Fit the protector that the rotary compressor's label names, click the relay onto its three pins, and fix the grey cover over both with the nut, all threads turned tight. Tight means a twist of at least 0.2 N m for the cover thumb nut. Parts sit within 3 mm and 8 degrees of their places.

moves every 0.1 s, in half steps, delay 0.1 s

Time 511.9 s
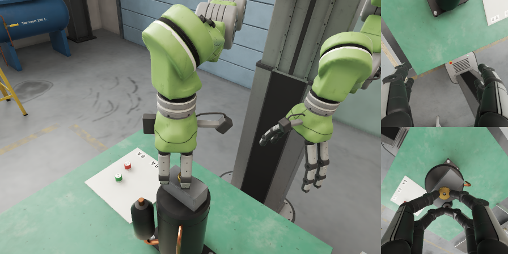C538 R498598334500600500489500401017t518484646i518517646m482504641r482494642e518550408 L563610358489599500457495590126t518574647i518426647m482426647r482574647e616575413

R504498512500570500500t500518493i500473488m500488494r500514494
R504498512499568498500t501520491i500472486m500486492r500515492
R505498511500568500500t501524489i500467482m500481489r500521488
R505498511500568500500t501528486i500462478m500476485r500525484
R507498510500570500500t501531483i500458473m500472481r500529480
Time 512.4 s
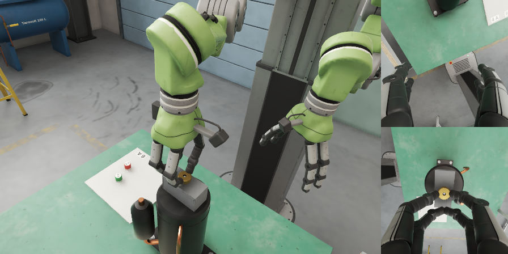C538 R499598337499600500430500429017t518483646i518517646m482504642r482494642e519547411 L563610358489599500457495590126t518574647i518426647m482426647r482574647e616575413

R509498509499568498500t501534480i500454468m500468476r500533475
R507498507500552500500t501537477i500451463m500465472r500536471e502498503
R503498505500534500500
R502498503500526500500t501536477
R502498503500524500500
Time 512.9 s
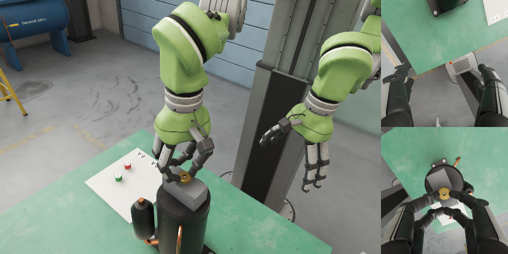C538 R500598338500600500410500457017t517484646i518516646m482504641r482494642e520546412 L563610358489599500457495590126t518574647i518426647m482426647r482574647e616575413

R500498503500496500500
hold
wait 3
Rt501527486i499462477m500474482r500527482
R500496503t500508497i500487496m500491496r500509496
Rt500499500i500500501m500500501r500500501
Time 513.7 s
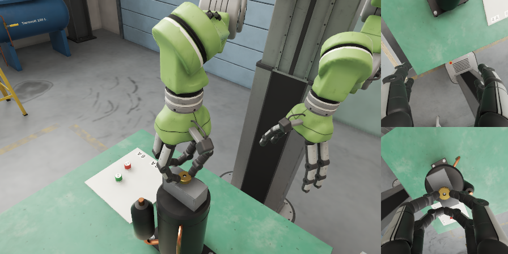C538 R500598338500600500411500455017t517484646i518517646m482504641r482494642e520546412 L563610358489599500457495590126t518574647i518426647m482426647r482574647e616575413

Rt500499500i500501500m500501500r500499500
Rt500499499i500501499m500501499r500499499
R501494504t500499499i500502499m500501499r500499499
R501478502t501494500i500506500m500509501r500491501
R502458506497500500500t501488501i500512500m500519504r500482503
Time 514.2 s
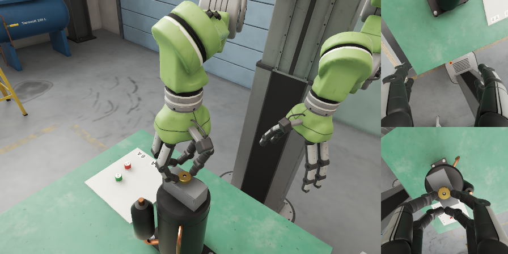C538 R500597338500600500410500455026t517479646i518521646m482508642r482490643e519545412 L563610358489599500457495590126t518574647i518426647m482426647r482574647e616575413

R506444523491500501500t501484501i500516500m500525504r500477503
R509442543486500505500t501482500i500518500m500526503r500476502
R517460564482500506500t501487500i500513500m500520501r500481501e521534581 Le499498498
R521482581479500505500t501493500i500508500
R523498590476500505500t500498500m500506500
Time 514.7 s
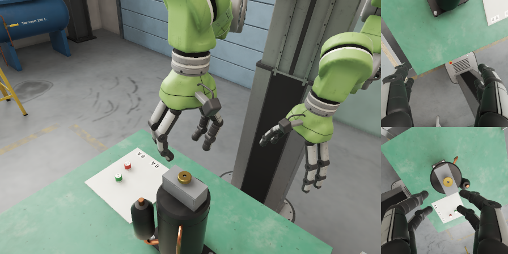C538 R502586347496599489411492456067t518458646i518541646m482538647r482461646e524549428 L563610358489599501457495590126t518574647i518426647m482426647r482574647e616575413

R521498591476500505500m500503500r500497500
R521502588477500506500
R520504586479500505500
R520502579484500504500
R519500568488500504500
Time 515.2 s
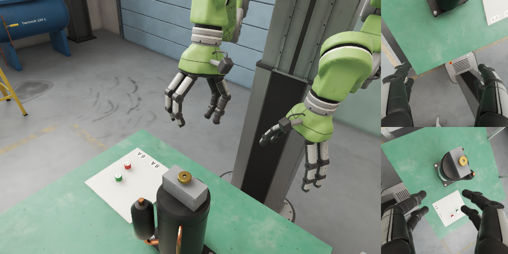C538 R508586368491594468411478459069t518457646i518542646m482542646r482457646e531564456 L563610358489599500457495590126t518574647i518426647m482426647r482574647e616575413

R513500549492500503500
R509502533496500501500
hold
hold
hold
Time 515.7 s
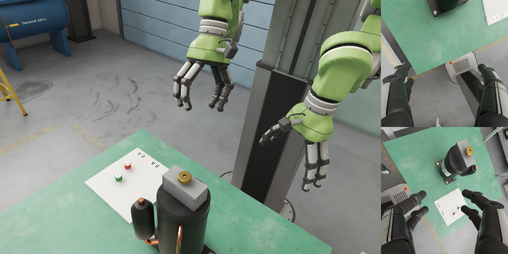C538 R510586377490592463412474460069t518457646i518542646m482542646r482457646e533567465 L563610358489599500457495590126t518574647i518426647m482426647r482574647e616575413

R501500502
hold
hold
hold
hold
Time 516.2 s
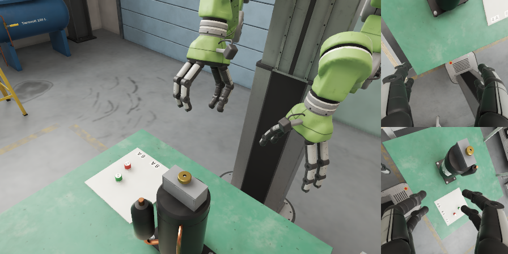C538 R510586377490592463412474460069t518457646i518542646m482542646r482457646e533567465 L563610358489599500457495590126t518574647i518426647m482426647r482574647e616575413

R500502500
R500504500
hold
hold
hold
R494498477504496499500t500506500i500494500m500494500r500506500e493500466
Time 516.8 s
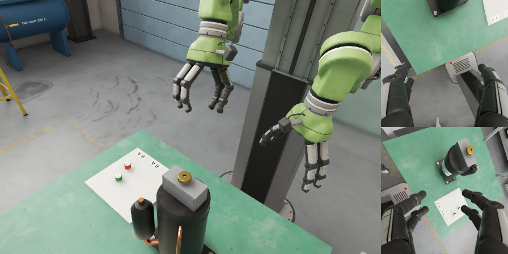C538 R510587377490592463412474460069t518457646i518542646m482542646r482457646e533567465 L563610358489599500457495590126t518574647i518426647m482426647r482574647e616575413

R487498451510492500500t500511500i500489500m500489500r500512500e482496427
R480498424520486500500t500512500i500488500m500488500r500512500e472478389
R475500407527480500500t500512500i500488500m500488500r500512500e468456373 Le500500500
R473498401530476498500t500504499i500494499m500494499r500506499
R473498404530476498500t500501500i500499500m500499500r500501500
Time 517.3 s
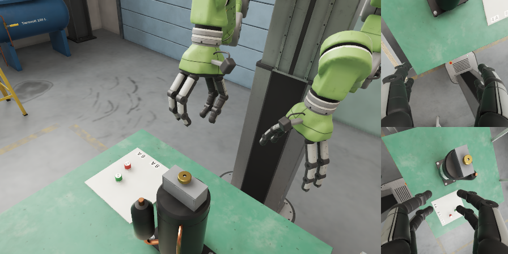C538 R506587361494597477417482447041t518472647i518529647m482529647r482471646e526559438 L563610358489599500457495590126t518574647i518426647m482426647r482574647e616575413

R475498410526478496500t500503500i500497500m500497500r500503500
R477498413522480496500t500514497i500481495m500480495r500519495
R481510430516484498500t500502500i500498500m500498500r500502500
R487528451509490499500t500499501i500502501m500502501r500498501
R491538474504494499500i500507503r500493503
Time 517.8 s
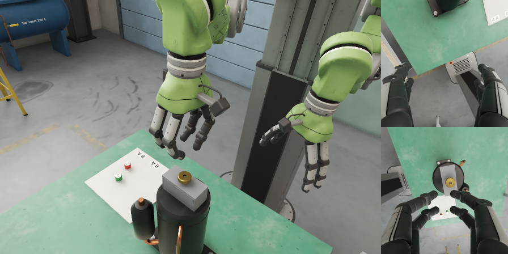C538 R500588339499600499427499431026t518478645i518520645m482520645r482480645e519545411 L563610358489599500457495590126t518574647i518426647m482426647r482574647e616575413

R496534491500498500500m500503501
R500528500
R501526504
R501522504
R500520503
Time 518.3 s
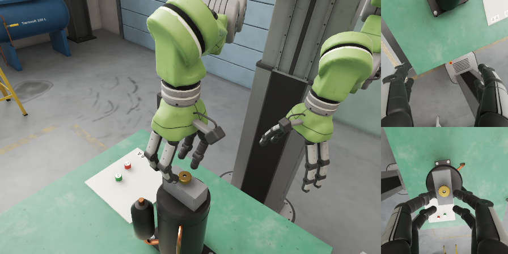C538 R499596337500600500428500430034t518475647i518525647m482525647r482475647e519549410 L563610358489599500457495590126t518574647i518426647m482426647r482574647e616575413

R500514503
R501508502
hold
hold
hold
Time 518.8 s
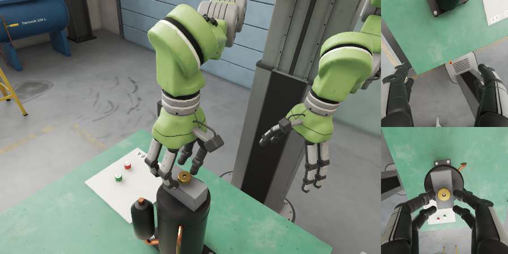C538 R499599337500600500428500430034t518475647i518525647m482525647r482475647e519550410 L563610358489599500457495590126t518574647i518426647m482426647r482574647e616575413

hold
hold
hold
R499498506
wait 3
R501498502500502500500t500504500i500495500m500496500r500504500
R501498502500504500500t500510500i500489500m500491500r500510500
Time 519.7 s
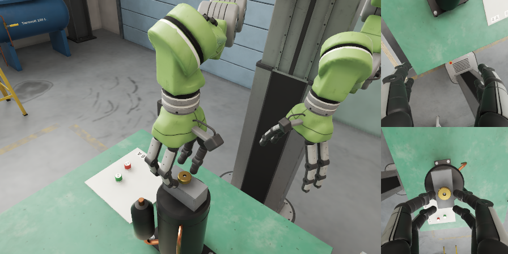C538 R499599337500600500428500431032t518476647i518524647m482524647r482476647e519550411 L563610358489599500457495590126t518574647i518426647m482426647r482574647e616575413

R501498502500506500500t500512500i500487500m500488500r500513500
R501498504500508500500t500505499i500492498m500493499r500507498
R501498504500512500500t500518491i500474487m500477489r500523488
R503500505500518500500t500531481i500457470m500463474r500537473
R503498505500530500500t500536476i500451461m500460468r500539468
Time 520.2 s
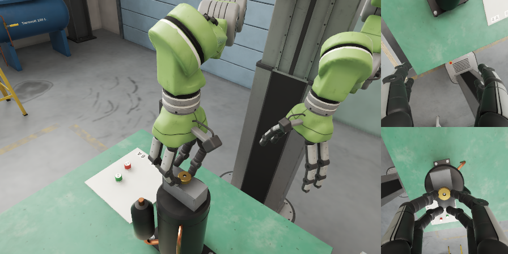C538 R499599337500600500420500440017t518484646i518517646m482505641r482496640e519550411 L563610358489599500457495590126t518574647i518426647m482426647r482574647e616575413

R505496506499538498500i500452463m500466474r500533475
R506494505499542498500t501537476i500450462m500465473r500535474
R506494505500542500500t501537477
R506494505498544501500
R506494505498542501500
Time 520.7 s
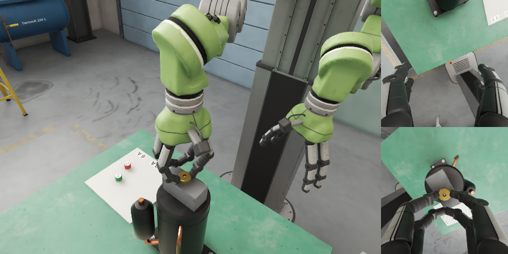C538 R501599338500600500405500468017t516484646i518517646m482505641r482496640e520548412 L563610358489599500457495590126t518574647i518426647m482426647r482574647e616575413

R503494505500532500500
R503494505499522498500
R502494503499518498500
R502494503500518500500
R502494503500516500500
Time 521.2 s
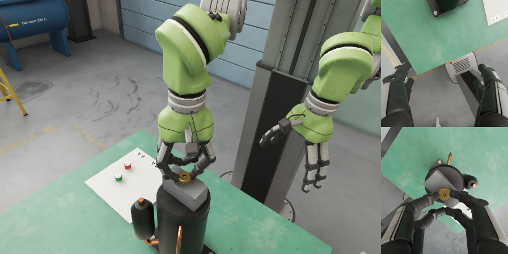C538 R502599338500600501401500489017t516484646i518517646m482505641r482496640e520547413 L563610358489599500457495590126t518574647i518426647m482426647r482574647e616575413

R502494503498516501500
R502494503497512500500t504537477i499450462
Ri498450462
Ri498450462
Ri498450462
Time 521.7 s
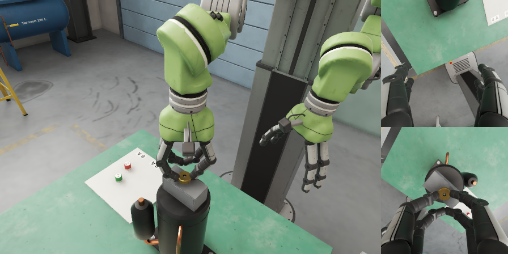C538 R502599338500600500400500493017t517484646i518517646m482505641r482496640e520546413 L563610358489599500457495590126t518574647i518426647m482426647r482574647e616575413

Rt502537477i498450462
Ri498450462
Ri498450462
Ri498450462
Ri498450462
Ri498450462
Ri498450462
Ri497450462
Ri497450462
Ri497450462
Ri497450462
Ri497450462
Rt502529484i498459474m500471481r500527481
R500492503t501511496i499484494m500489495r500510495
Rt500499500i500500501m500499500r500500501
R501492504t500499500i500501500m500501500r500499500
Rt500499499i500501499m500501499r500499499
R501498504t500499499i500501499m500501499r500499499
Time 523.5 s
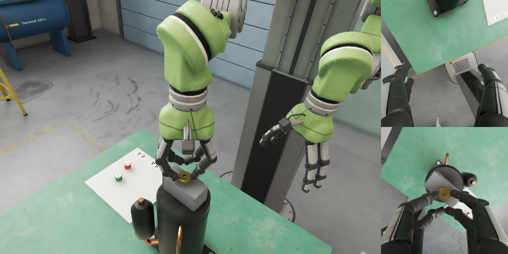C538 R502598338500600499400500495023t517481646i518520647m482508642r482494641e520546413 L563610358489599500457495590126t518574647i518426647m482426647r482574647e616575413

R500498503t501495500i500505499m500507501r500492501
R500480503t501489500i500511499m500516503r500482504
R500460507498498501500t501484501i500515500m500523504r500476505e500490500
R505442524492494503500t501482500i500517500m500525503r500474503e505498524
R511442543486490505500t501487500i500514500m500520502r500479502
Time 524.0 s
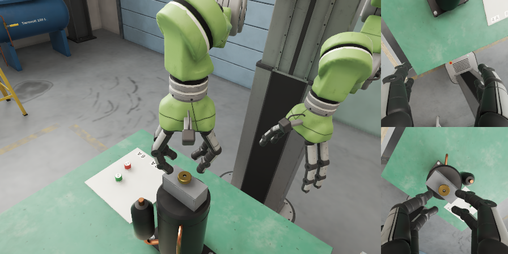C538 R502591340499600497400499493054t518464647i518534647m482530646r482471646e521545415 L563610358489599501457495590126t518574647i518426647m482426647r482574647e616575413

R515460566482486506500i500509500m500513501
R519484582479482505500e522558595 Le499498498
R520498589479480508500m500503500r500497500
R521502591477480509500
R520500589478482511500
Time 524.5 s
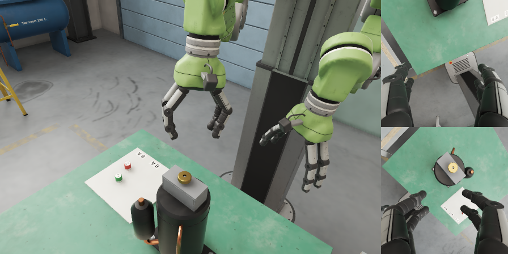C538 R507586358494597477403489479069t519457646i518543646m482542647r482458647e527558440 L563610358489599500457495590126t518574647i518426647m482426647r482574647e616575413

R520502586480482510500
R519500578484484509500
R516502567489488505500
R512502551494492505500
R507502534497496502500
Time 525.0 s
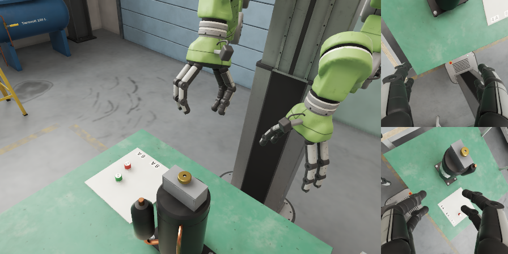C538 R511586376491592463407479470069t519457646i518543646m482543647r482457647e533567463 L563610358489599500457495590126t518574647i518426647m482426647r482574647e616575413

hold
hold
R501500502
hold
hold
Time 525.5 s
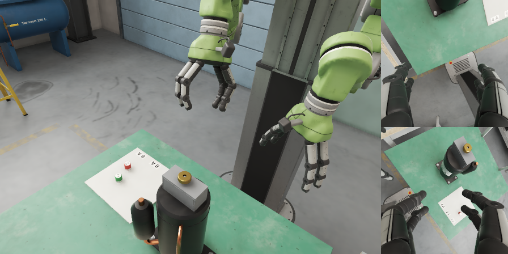C538 R511586377491592462407479470069t519457646i518543646m482543647r482457647e533568465 L563610358489599500457495590126t518574647i518426647m482426647r482574647e616575413

hold
hold
hold
hold
hold
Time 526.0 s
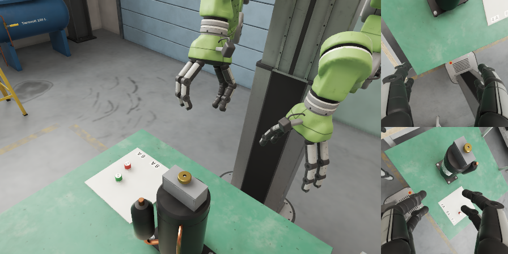C538 R512586378491592463407479470069t519457646i518543646m482543647r482457647e533568465 L563610358489599500457495590126t518574647i518426647m482426647r482574647e616575413

hold
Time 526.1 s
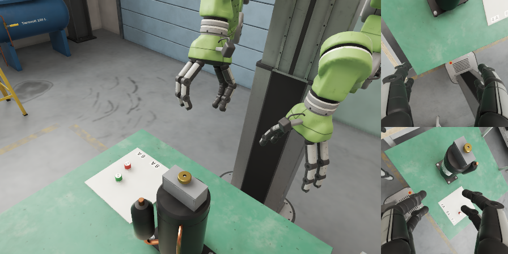C538 R511586377491592463407479470069t519457646i518543646m482543647r482457647e533568465 L563610358489599500457495590126t518574647i518426647m482426647r482574647e616575413

hold
hold
hold
hold
hold
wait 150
done
